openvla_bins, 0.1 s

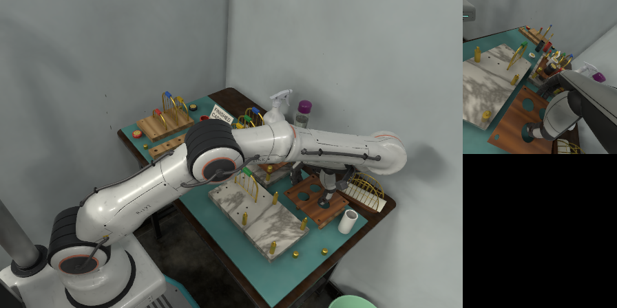R 244 111 966, -5 71 70, -61 -58 54, 78, tips 22 18 177, 34 117 178, 9 117 178, -14 60 80, -31 59 72. Base. Camera 808, 5 -73 -69

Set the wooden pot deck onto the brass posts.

127 119 118 127 142 141 119 128 128 128 128 128 128 128 128 128 128 128 128 128 128 128 128 128 128
